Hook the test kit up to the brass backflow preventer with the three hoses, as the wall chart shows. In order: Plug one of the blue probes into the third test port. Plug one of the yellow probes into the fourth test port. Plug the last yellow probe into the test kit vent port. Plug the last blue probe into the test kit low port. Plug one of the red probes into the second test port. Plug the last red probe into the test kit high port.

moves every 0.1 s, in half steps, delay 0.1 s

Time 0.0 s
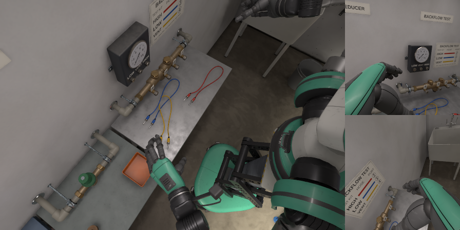C566 R571614400427566517540522589096t515488623i521606624m504606625r487607622l472604602e674598392 L511650285512565575578541453096t515512623i521394624m504394625r487393622l472396602e571679186

hold
R501494499e504490493 L500494500
R501480499e512468481 L501480499e500494508
R504464499e516446474 L501464499e500484514
R504452499e517432471 L501452499e498470513
R503444500e512430469 L503444500e495460510
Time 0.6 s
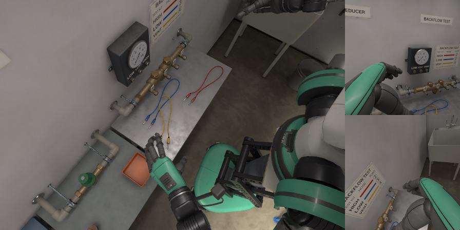C566 R571607399426566517540522589096t515488623i521606624m504606625r487607622l472604602e677588387 L511643285512565575578541453096t515512623i521394624m504394625r487393622l472396602e570675188

R500448500e509436475 L501448501e497460508
R499458501e506444483 L499458501e501464507
R499462501e506446486 L499462501e503464506
R499462501e505448487 L499462501e503464506
R499458501e503446486 L500460500e501464507
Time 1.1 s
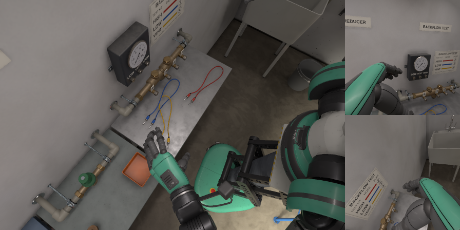C566 R571595399426566517540522589096t515488623i521606624m504606625r487607622l472604602e678573382 L511631285512565575578541453096t515512623i521394624m504394625r487393622l472396602e569664190

R500462500e503446486 L500462500e503466509
R500472500e505448487 L500472500e507470507
R499486501e503464489 L499486501e507484507
R499498501
hold
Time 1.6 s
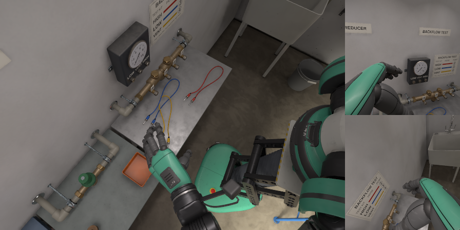C566 R571589400426566517540522589096t515488623i521606624m504606625r487607622l472604602e679562379 L511625285512565575578541453096t515512623i521394624m504394625r487393622l472396602e571659191

hold
hold
L501498499
B502504499
B505513497
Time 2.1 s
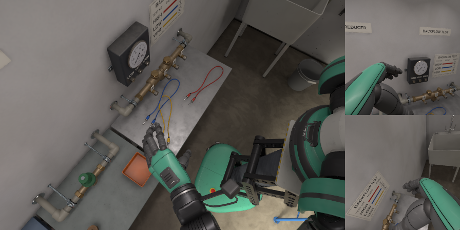C566 R571589400426566517540522589096t515488623i521606624m504606625r487607622l472604602e679562378 L511625285512565575578541453096t515512623i521394624m504394625r487393622l472396602e570659191

B509524493
B514534491
B518543488
B521551486
B523557485
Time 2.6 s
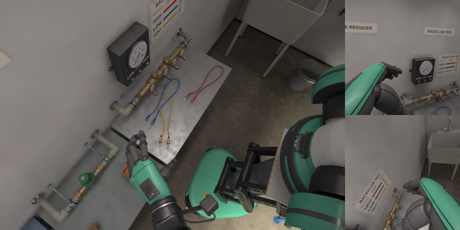C566 R560589388427566519543522587096t515488623i521606624m504606625r487607622l472604602e667562363 L495625276514565575576541450096t515512623i521394624m504394625r487393622l472396602e551659180

B525560484
B526562483
B526562483
B525561483
B524557484
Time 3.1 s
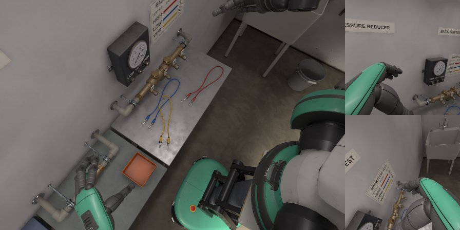C566 R539589369429566524548522585096t515488623i521606624m504606625r487607622l472604602e645562338 L468625261519565574573541445096t515512623i521394624m504394625r487393622l472396602e519659162

B521551486
B518544488
B514535490
B510525493
B506515496
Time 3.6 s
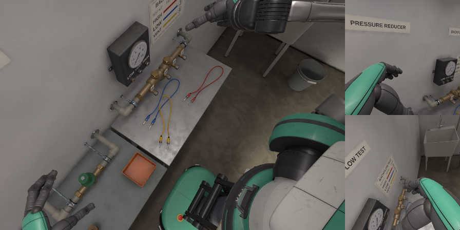C566 R525589357430566527552521583096t515488623i521606624m504606625r487607622l472604602e630562322 L449626252522564573571541442096t515512623i521394624m504394625r487393622l472396602e496659151

hold
hold
hold
hold
hold
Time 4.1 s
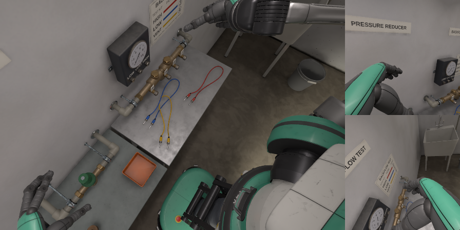C566 R526589357430566527552522582096t515488623i521606624m504606625r487607622l472604602e629562321 L450625253522565573571541442096t515512623i521394624m504394625r487393622l472396602e495659151

hold
E497501
E485504
E474507
E474507
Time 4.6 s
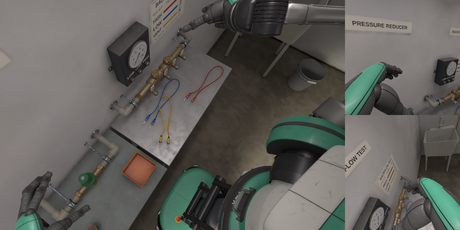C566 R525589357430566527552522582096t515488623i521606624m504606625r487607622l472604602e629562321 L449625252522565573571541442096t515512623i521394624m504394625r487393622l472396602e495659151

hold
hold
hold
hold
hold
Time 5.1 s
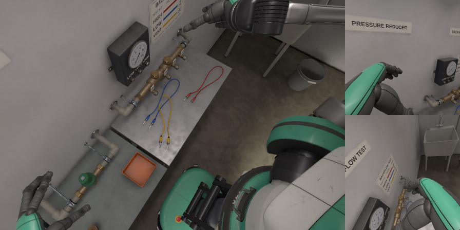C566 R525589357430566527552522582096t515488623i521606624m504606625r487607622l472604602e629562321 L449625252522565573571541442096t515512623i521394624m504394625r487393622l472396602e495659151

hold
hold
Rm500498500
Ri498500500m500481499r500489501l500498501
Ri496500500m500456485r500458494l502476507
Ri495500500m502444462r502436467l506446496
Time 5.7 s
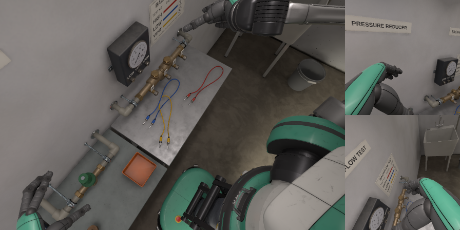C566 R525589357430566527552522582093t515488623i519606624m504586623r487592623l472599605e629562321 L449625252522565573571541442096t515512623i521394624m504394625r487393622l472396602e495659151

Rm502457456r503448447l507438468
Ri498500500m502481467r502475453l504461454
Rr501496475l501488464
Rm500499493r500500493l501500485
Rm500500496r500500498l501500497
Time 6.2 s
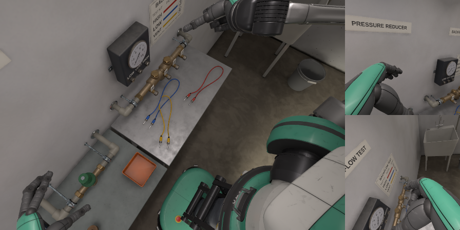C566 R525589357430566527552522582072t515488623i516605624m506544577r490540568l478539564e629562321 L449625252522565573571541442096t515512623i521394624m504394625r487393622l472396602e495659151

R500502500r500500498l501500498
R498506499496498502500l500501497
R494516498490496505500l500500498
R489526495480494509500l500500498
R484536492474492512500e508520521
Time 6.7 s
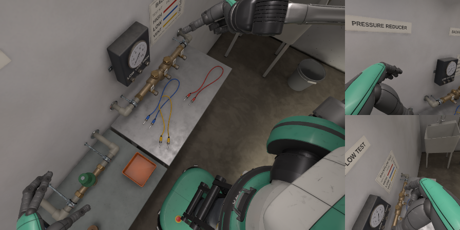C566 R523592356427565520549530582072t515488623i516605624m506544575r490540566l478539561e629564323 L449625252522565573571541442096t515512623i521394624m504394625r487393622l472396602e495659151

R480544487466490516500e510526525
R477550480458490521500e513534535
R474550474451488525500e514544542
R471550467444488528500e514552545
R466548460439490532500e515564547
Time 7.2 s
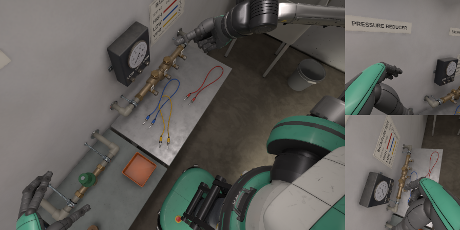C566 R516604349414550489531568566072t515488623i516605624m506544575r490540566l478539560e633574332 L449625252522565573571541442096t515512623i521394624m504394625r487393622l472396602e495659151

R464540456431492537500e514572549
R464528456424494541500e515582547
R466518457417498544500e514592545
R467508462412504546500e511602543
R470496476405510544500e507612538
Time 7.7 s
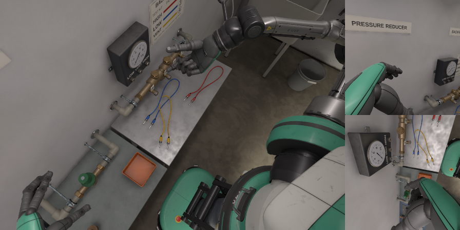C566 R506609337405497469495600504072t515488623i516606624m506544575r490540566l478539560e636596344 L449625252522565573571541442096t515512623i521394624m504394625r487393622l472396602e495659151

R475490491401514544500e506614528
R477494509396520540500
R481500526394524536500
R486518541391528530500
R489536547388530523500
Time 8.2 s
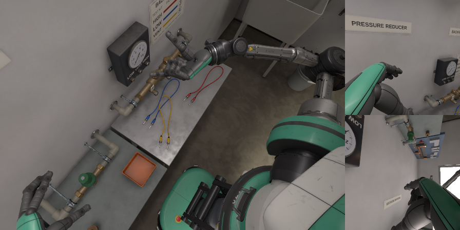C566 R501607343414452516456556429072t515488623i516606624m506544575r490540566l478539560e636628348 L449625252522565573571541442096t515512623i521394624m504394625r487393622l472396602e495659151

R491562551386532515500
R493586545386530508500
R493606536386530501500e482616453
R494620525387528492500e479612444
R497630519389526488500e476604437
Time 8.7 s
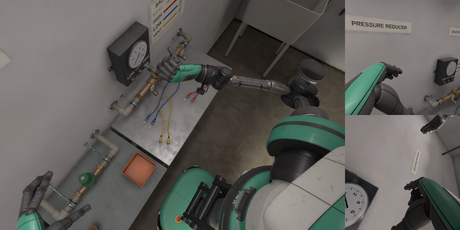C566 R499633356429498571433470432072t515488623i516606624m506544575r490540566l478539560e632659338 L449625252522565573571541442096t515512623i521394624m504394625r487393622l472396602e495659151

R503634518391526485500e475594432
R509634520391528485500e473582428
R518634521394528484500e474570426
R524634518398528485500e474562426
R530628509400528486500e473554428
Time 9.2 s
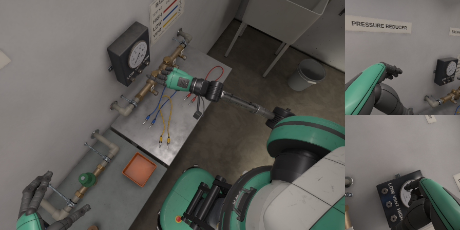C566 R503672361449570549419442499072t515488623i516606624m506544575r490540566l478539560e625680319 L449625252522565573571541442096t515512623i521394624m504394625r487393622l472396602e495659151

R533620497403526488500e473546428
R534608484410524488500e475536432
R533596471417520489500e476530437
R530582464424516492500e477524443
R525568461432512495500e480518449
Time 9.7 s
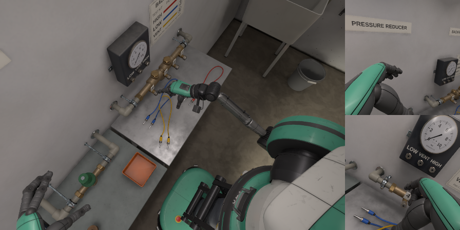C566 R511701353460591488420472553072t515488623i516606624m506544575r490540566l478539560e618689302 L449625252522565573571541442096t515512623i521394624m504394625r487393622l472396602e495659151

R520552461444510495500e482512458
R516540463453508496500e485510464
R512530467462504497500e488508471
R509518475472502499500e491504480
R505510484484502499500e494502487
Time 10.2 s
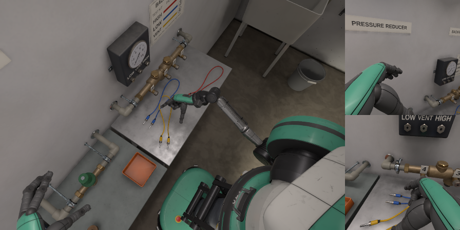C566 R515711342459579455424498564072t515488623i516606624m506544575r490540566l478539560e614692293 L449625252522565573571541442096t515512623i521394624m504394625r487393622l472396602e495659151

R504506493493502500500
R501502498497500501500
hold
hold
hold
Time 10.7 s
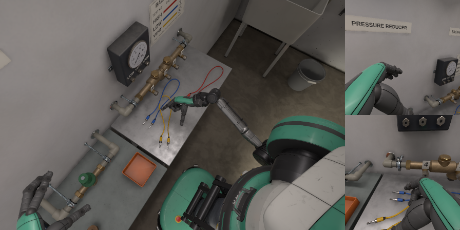C566 R516711341459577452424500565072t515488623i516606624m506544575r490540566l478539560e614692292 L449625252522565573571541442096t515512623i521394624m504394625r487393622l472396602e495659151

R497502501t500506501i499495501e505498508
R496506502t500511501i499489501e507496514
R496508502t500512501i500489501e511496516
R495508504t500513500i500488500e509496515
R495510504t500513500i500487500e502498511
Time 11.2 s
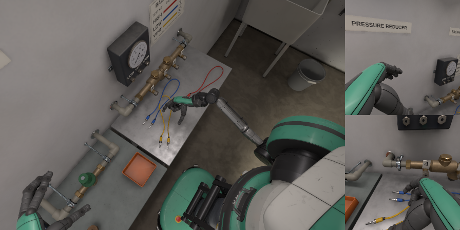C566 R515713342459578452424500565052t515501624i515593625m506544575r490540566l478539560e616691295 L449625252522565573571541442096t515512623i521394624m504394625r487393622l472396602e495659151

R494510506t500513500i500487500
R491514506t500514500i500487500
R486518507t500512500i500488500
R485520509501500498500t500510500i500488500
R484520511t500508500i500490500
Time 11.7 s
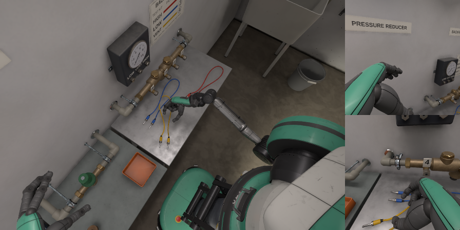C566 R512717344459578452424500565024t515520624i515573625m506544575r490540566l478539560e614691297 L449625252522565573571541442096t515512623i521394624m504394625r487393622l472396602e495659151

R482520513t500507500i500496500
R481522514t500503500i500496500
R479524515t500503500i500498500
R476526515t500506498i501491498m500500499r500501499l501500499
R476526515t500501500i500499500m500500499r500501500l501500500
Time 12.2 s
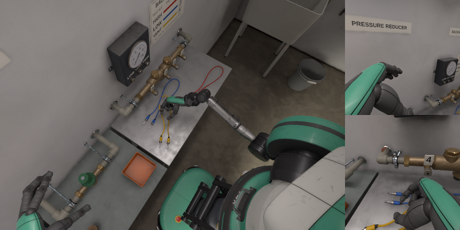C566 R506723347460578452424500565013t515527624i516565625m506544574r490540566l479539560e608691300 L449625252522565573571541442096t515512623i521394624m504394625r487393622l472396602e495659151

R476526515t500506499i500494499l500500499
R479524515t501513497i501488497m500500497r500500497l500500497
R480522513t500499501i499502501m500500501r500500501l500499500
R480520513r500500501l500500501
R482520513t499491502i499510502m500500502
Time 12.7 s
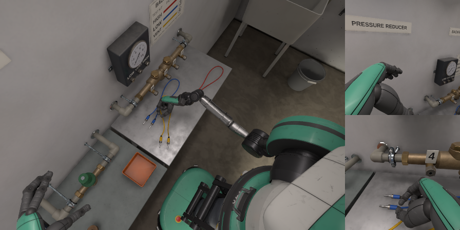C566 R500730351460578452424500565007t515531624i515562625m506544574r490540565l479539559e602691303 L449625252522565573571541442096t515512623i521394624m504394625r487393622l472396602e495659151

R484518511
R484518511e488494516
R486516510e490494515
R489512510
R492508505
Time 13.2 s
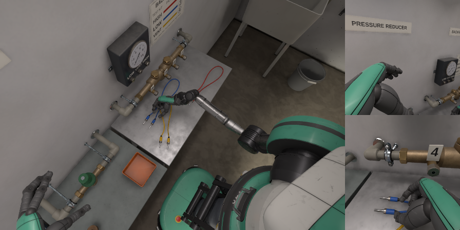C566 R496734354460578452424500565012t515527624i515566625m506544574r490540566l478539560e598689307 L449625252522565573571541442096t515512623i521394624m504394625r487393622l472396602e495659151

R493506503
R494506506
R494506506
R496504502
hold
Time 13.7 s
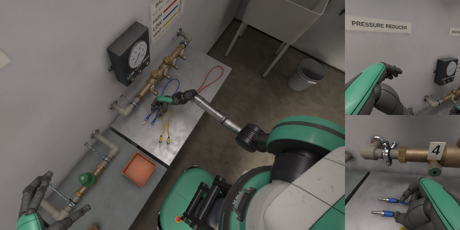C566 R495736355460578452424500565012t515527624i515566625m506544574r490540566l478539560e596689308 L449625252522565573571541442096t515512623i521394624m504394625r487393622l472396602e495659151

hold
hold
hold
hold
R502500501
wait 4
R498500499500498500500
R497502498
R496504495499496502500
R494504494499494502500
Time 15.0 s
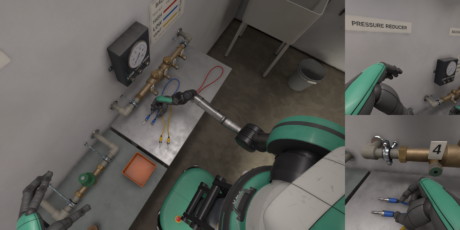C566 R495736355460578452423500564012t515527624i515566625m506544574r490540566l478539560e596689308 L449625252522565573571541442096t515512623i521394624m504394625r487393622l472396602e495659151

R493504493499492502500
R492504495497492501500
R494508494497492501500
R494506494499492502500
R494506494499492502500
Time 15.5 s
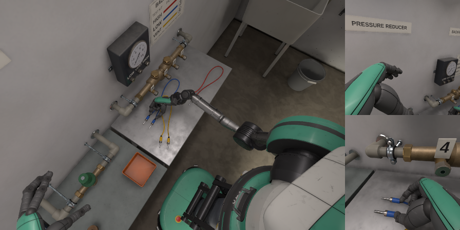C566 R493738353463577448419500558012t515527624i515566625m506544574r490540566l478539560e593688310 L449625252522565573571541442096t515512623i521394624m504394625r487393622l472396602e495659151

R493504493497494501500
R493506493497494501500
R493506493497492501500
R493506493499492502500
R493504496499492502500
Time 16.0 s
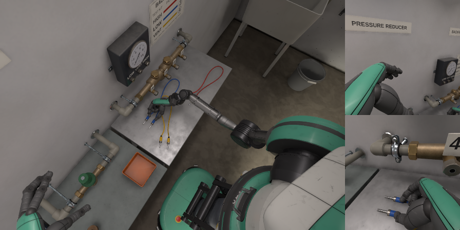C566 R491740351466575444415500552012t515527624i515566625m506544574r490540566l478539560e589686312 L449625252522565573571541442096t515512623i521394624m504394625r487393622l472396602e495659151

R494506494497492501500
R493504496499494502500
R493504496499496502500
R492504497497496501500
R492502502
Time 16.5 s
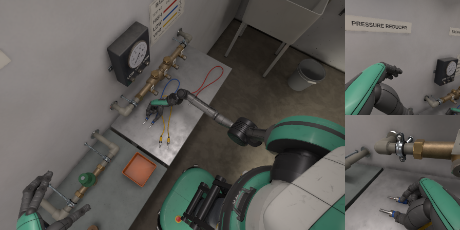C566 R489741350468574441412500548012t515527624i516566625m506544574r490540566l478539560e586685314 L449625252522565573571541442096t515512623i521394624m504394625r487393622l472396602e495659151

R490502505i499501500
R490502505
R490500505
R491500506
R490500508
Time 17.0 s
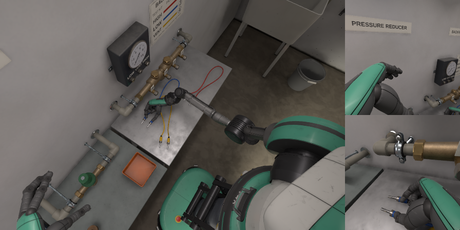C566 R487741351468573440412500547013t515527624i515566625m506544574r490540566l478539560e582683315 L449625252522565573571541442096t515512623i521394624m504394625r487393622l472396602e495659151

R490500508
R491502506
R492502505
R495504504t499501500i499502501
R500500500
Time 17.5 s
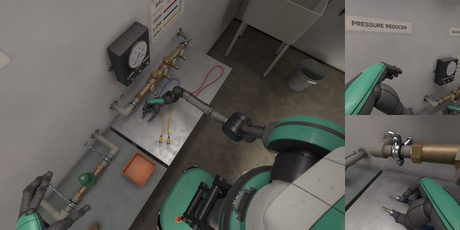C566 R484741352468573440412500547013t515527624i515566625m506544574r490540566l478539560e579681317 L449625252522565573571541442096t515512623i521394624m504394625r487393622l472396602e495659151

R500498500
Ri500501500
Ri500499500
Ri500499499
hold
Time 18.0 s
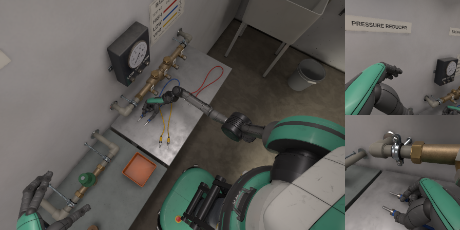C566 R484741352468573440412500547013t515528625i515567626m506544574r490540566l478539560e580681317 L449625252522565573571541442096t515512623i521394624m504394625r487393622l472396602e495659151

hold
R502496501503508499500
R503490499503520499500e543522485
R502488497501530498500e552526478
R497486498501534498500
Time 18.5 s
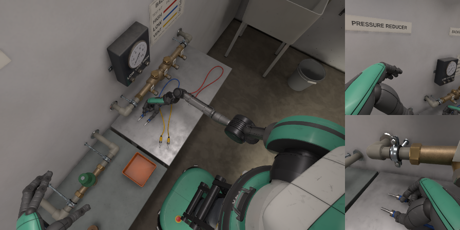C566 R484740353462575445418501558012t514528624i515566625m506544574r490540566l478539560e586685314 L449625252522565573571541442096t515512623i521394624m504394625r487393622l472396602e495659151

R486490503503534499500e522514476
R477496509503532499500e509506489
R474500512502528501500e497502493
R476502511502524501500e493502493
R484500506502516501500e493502496
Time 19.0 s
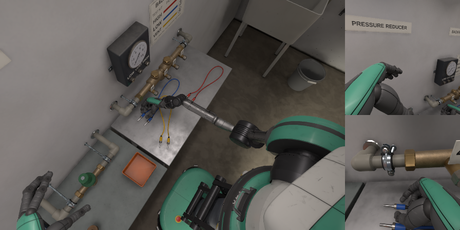C566 R479739356449575459437500578012t514528624i515566625m506544574r490540566l478539560e588687310 L449625252522565573571541442096t515512623i521394624m504394625r487393622l472396602e495659151

R493498503e498500499
R499498502500502500500
hold
hold
R502504501
R501506498
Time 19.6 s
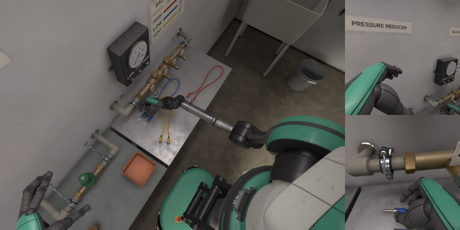C566 R478738356447575461439499580012t514528624i515566625m506544574r490540566l478539560e588687310 L449625252522565573571541442096t515512623i521394624m504394625r487393622l472396602e495659151

R501508498501500498500
R501510498
R502512501
R500512500
R500512500
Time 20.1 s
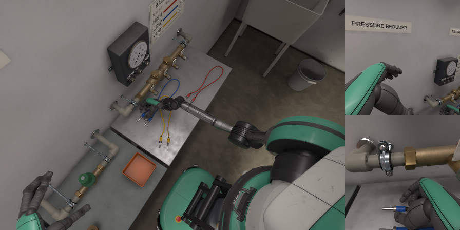C566 R478741356448576461440499580012t514528624i515566625m506544574r490540566l478539560e587686310 L449625252522565573571541442096t515512623i521394624m504394625r487393622l472396602e495659151

R500512500498500499500e499496509
R500510500e501496510
R502510501
R501512498
R500498500t500499500
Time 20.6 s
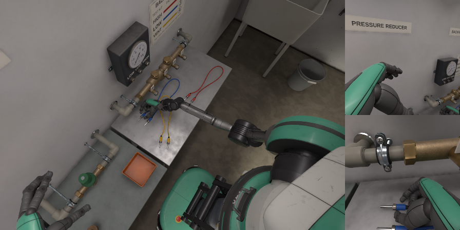C566 R478744356448576461440500580012t516528625i515566625m506544574r490540566l478539560e587686312 L449625252522565573571541442096t515512623i521394624m504394625r487393622l472396602e495659151

hold
hold
hold
hold
hold
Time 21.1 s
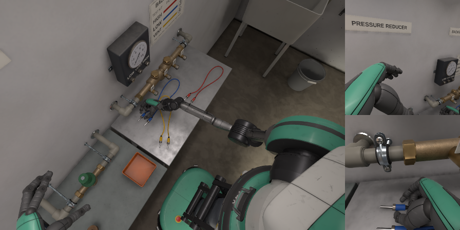C566 R478744356448576460440500580013t515527625i515566625m506544574r490540566l478539560e587686312 L449625252522565573571541442096t515512623i521394624m504394625r487393622l472396602e495659151

hold
hold
hold
R501502498t500506500i501496500
R501504498
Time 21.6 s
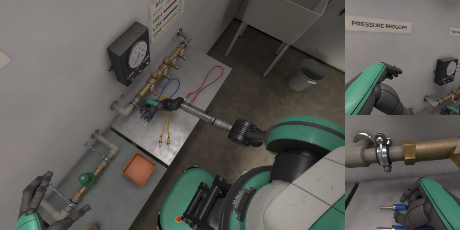C566 R478744356448576460440500580013t515527625i515566625m506544574r490540566l478539560e587686312 L449625252522565573571541442096t515512623i521394624m504394625r487393622l472396602e495659151

Ri500496500
Rt499505500i500496501
Rt499505500
Rt499505500i501495500
Rt500507498i501493498
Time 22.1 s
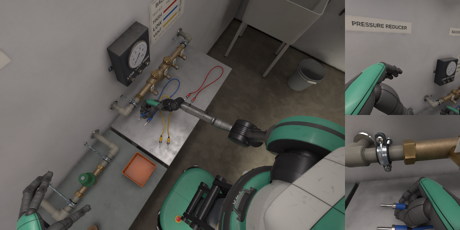C566 R478744356448576461440500580004t516533625i516561626m506544574r490540566l478539560e587686312 L449625252522565573571541442096t515512623i521394624m504394625r487393622l472396602e495659151

Rt500517494i502483494m500500497r500500498l501500498
Rt501526490i504475490r500500497
Rt502527489i505474489m500500497l501500497
Rm500500497r500500497
Rm500500497r500500497l501500498
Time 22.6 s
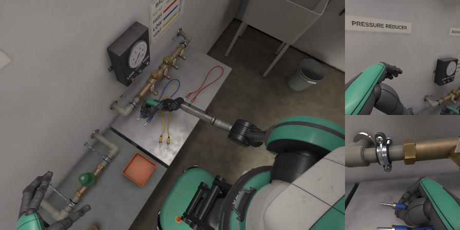C566 R478744356448576461440500580001t516535625i516558626m506544571r490540563l479539557e587686312 L449625252522565573571541442096t515512623i521394624m504394625r487393622l472396602e495659151

Rm500500497l500500498
R501500498m500500497r500500497l500500498
R504494498
R509488494t501523491i504478491m500500497r500501497l500501498
R516482489t500515495i502485495m500500497r500501497l500501498
